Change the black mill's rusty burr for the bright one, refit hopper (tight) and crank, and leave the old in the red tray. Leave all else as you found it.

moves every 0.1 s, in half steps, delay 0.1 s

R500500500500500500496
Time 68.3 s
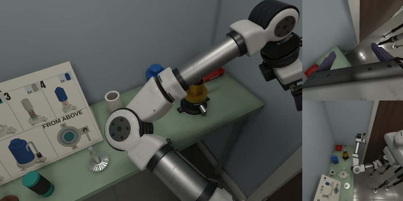C547 R585595335552585500500501400110e481590307

R491498509500496500500
R474496522501488498487
R451494539502480496500
R434492555501472494491
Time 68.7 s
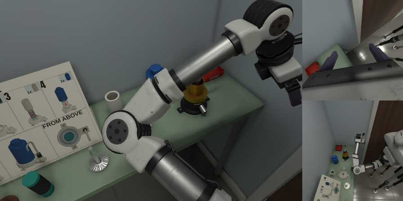C547 R580594339553585505507501400097e478590304

R421490566501466494500
R413490571501462494490
R410490574503462495500
R409490575503460495491
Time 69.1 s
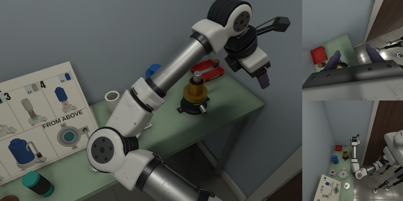C547 R563592353554582520532501405078e471592295

R407490574503460495500
R407490574503460495492
R412490570503464495500
R419490565503466495497
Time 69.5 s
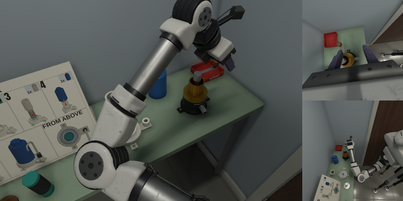C547 R544590368550579535557501418061e468592288

R435492551502472496500e494504490
R455494537502480496500e497504496
R474496522501488498500
hold
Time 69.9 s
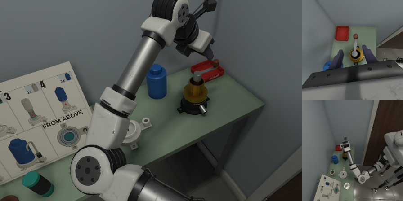C547 R534589377546578543569500428058e467592287

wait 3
R500500500
hold
hold
R502522501
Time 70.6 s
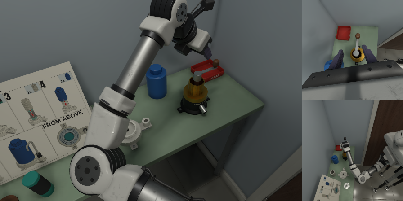C547 R533589377545578544569500428058e467592287

R502544501500500500496
R504564502500498500500
R504568500500498500493
R504572500
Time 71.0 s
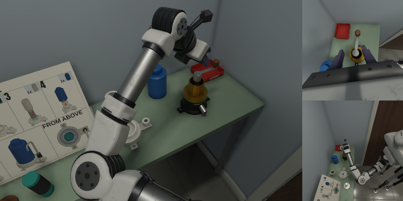C547 R534600377545578544570500429051e465599285

R502572501500498500500
R502562501
R504544500
R503524499
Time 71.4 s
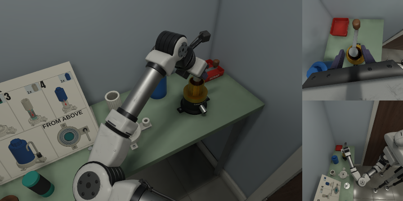C547 R535613377545578544570500429051e464606283

hold
hold
R500500500500500500460
R500500500500500500460
R500500500500500500460
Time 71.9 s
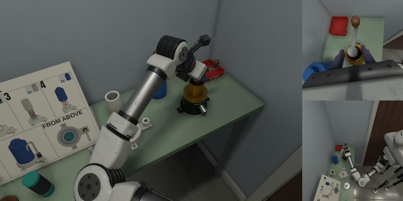C547 R535614377544578544570500429049e464607282

R500500500500500500460
R500500500500500500472
hold
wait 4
R500476500
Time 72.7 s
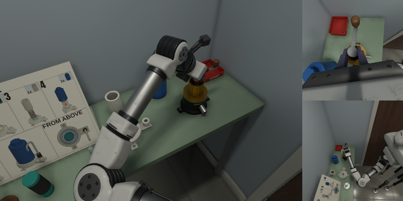C547 R535614377544578544570500429027e464606282

R500452500
R504430497500498500500
R509428496499496502500
R519448490497494505500
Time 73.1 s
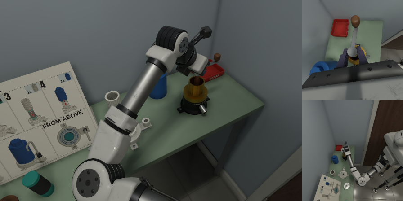C547 R536602377543578545571500430027e465598285

R529484484495492509500
R541528479492488511500
R548562478491484513500e508488514
R555586475490482515500e512492520
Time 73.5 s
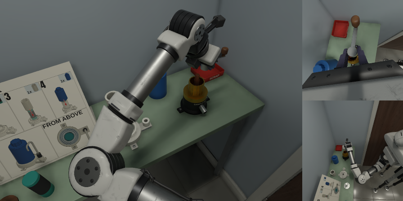C547 R542603374535583544576502435027e467592287

R557598472490482515500e517494527
R556602469489484517500
R552604471490484515500
R542606477492486511500
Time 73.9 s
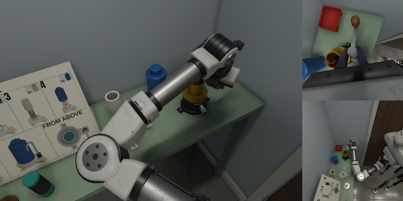C547 R555626367518590540584507446027e471591294

R532604483495490509500
R517588489497494505500
R508566493
R501544498
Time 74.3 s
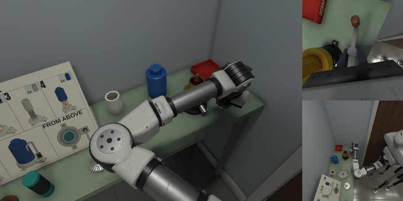C547 R559643365512591539586510450027e473595298

R501528498
R500512500
R500502500
R499498502499500502500
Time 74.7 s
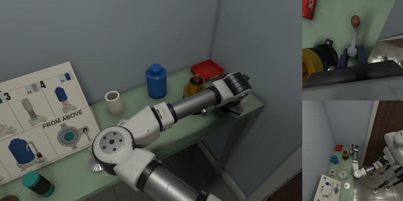C547 R559649365512591538586509450027e473597298

hold
hold
R501500498500500500521
hold
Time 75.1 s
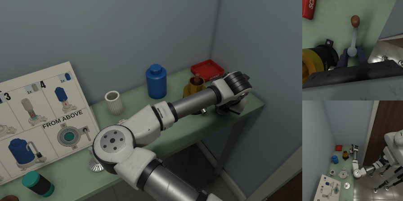C547 R559649365512592538586510450027e473597299

hold
R500500500
hold
hold
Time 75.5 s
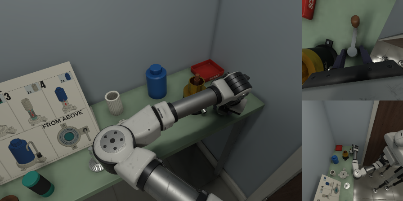C547 R559649365512592538586510450048e473597299

hold
hold
R497476496500502500500
R495450493500508500500
R488424493502532505500
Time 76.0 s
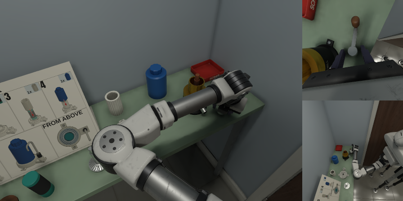C547 R559644364512592538585510448048e473594297

R480414498502558513505e489472478
R477420504502576517500e493482485
R476438510501584519509e495496493
R475452512503588520500
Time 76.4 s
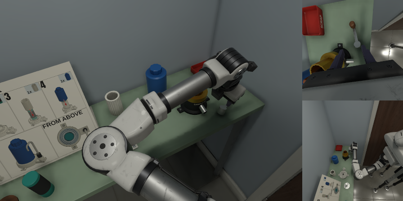C547 R554628364520593531549518415057e471590294

R476458514504590518503
R476460514504590518500
R474464513503590520503
R472464514503590520500
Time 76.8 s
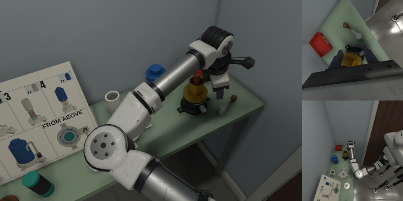C547 R549620367524595519487522403063e473590296

R472464514503590520504
R472462514504590518500
R472464514503590520504e524468522
R471468516505590521500e525444513
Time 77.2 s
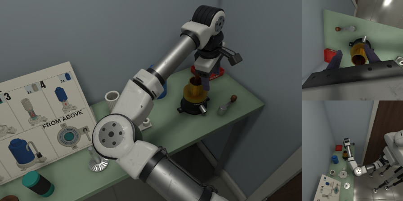C547 R542611371518598505424517438071e477586302

R471472516505590521505e524438506
R471480516504590518500e524456511
R471492516504588518500e521460507
R472520519504582518500e511480504
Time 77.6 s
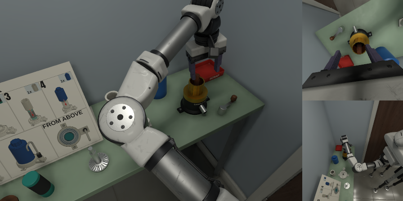C547 R536608374506600500400506496076e482576303

R473550515502574517500
R483578511501548510500
R493588505502520505500
R497574501
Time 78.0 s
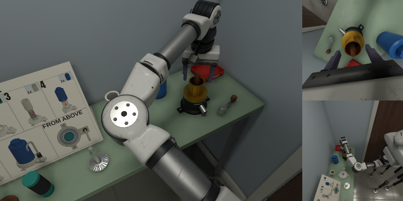C547 R533621376500600500403500524076e481580304

R500552500500500500460
R500528500500500500460
R501510498500500500460
R501500498500500500460
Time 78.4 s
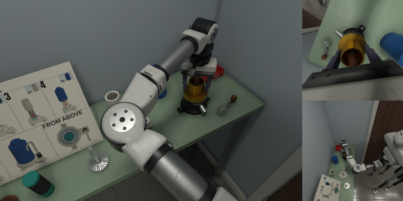C547 R533629376500600500403500524058e480584304

R500498500500500500460
R500498500500500500490
R500498500500500500490
R500498500500500500490
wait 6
R500496500
hold
hold
R500496500500490500500
R500496500500478500500
R500496500500456500500
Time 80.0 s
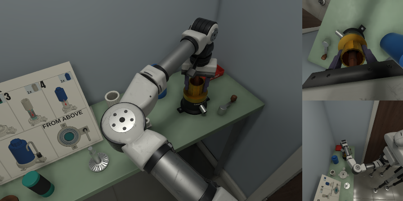C547 R533629376500600500402500521058e480584304

R500496500500436500500
R500498500500414500500
R500498500500398500500
R500498500501390498500
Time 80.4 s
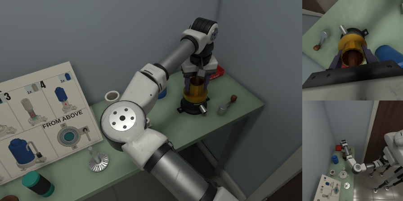C547 R533628376500600500404500472057e480581304

R500498500501390498500
R500498500501390498500
R500498500501390498500
R500498500501390498500
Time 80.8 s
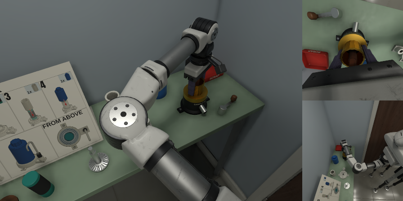C547 R533628376500600499461499408057e481576303

R500498500501390498500
R500498500501390498500
R500498500501390498500
R500498500501390498500e499496497
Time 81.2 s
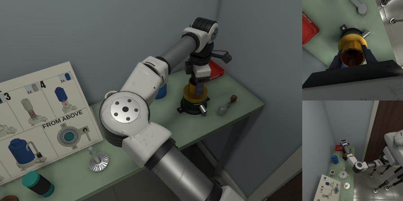C547 R533628376500600499528500404057e482572301

R500498500500388500500
R500498500500388500500e501496498
R500498500500390500500e497508501
R500498500500390500500
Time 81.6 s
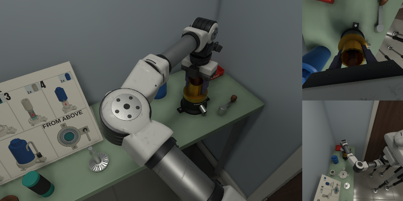C547 R533628376500600500592500461057e482572301

R500498500500390500500e501494498
R500498500500390500500e498502499
R500498500500390500500
R500498500501390498500e501496498
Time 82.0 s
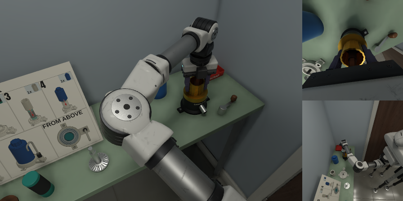C547 R533628376500600500593500537057e482571301

R500498500501390498500e497508501
R500498500501390498500
R500498500501388498500e500498500
R500498500501388498500e497506501
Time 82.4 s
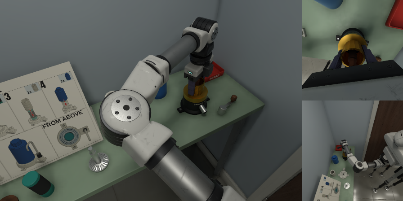C547 R533628376500600500548501588057e482571301

R500498500501390498500
R500498500501390498500e504486497
R502498501501396498513
R500498500501434498500
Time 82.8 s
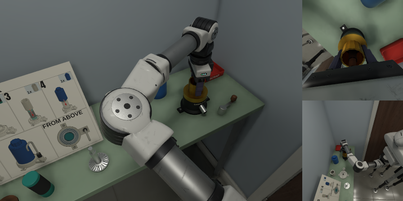C547 R533628376500600499464500593057e483569301

R500498500500474500500
hold
hold
hold
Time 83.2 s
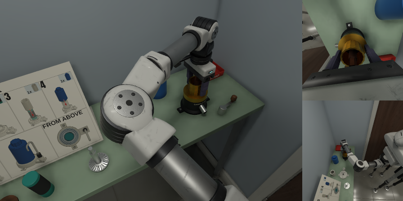C547 R533628376500600499453500588070e483568301

hold
hold
R500502500
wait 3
R500500500500546500500
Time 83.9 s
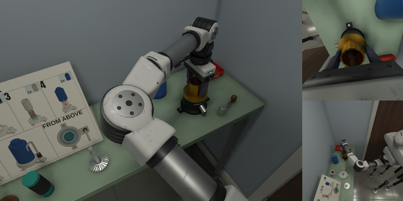C547 R533628376500600499454500589070e483568301

R500500500500592500500
R500500500500616500500
R500500500502616501500
R500500500502616501500
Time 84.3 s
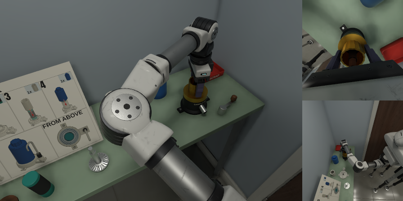C547 R533628376500600500524500597070e482573302

R500500500500616500500e491532504
R500500500500618500500
R500500500500618500500
R500500500500618500500
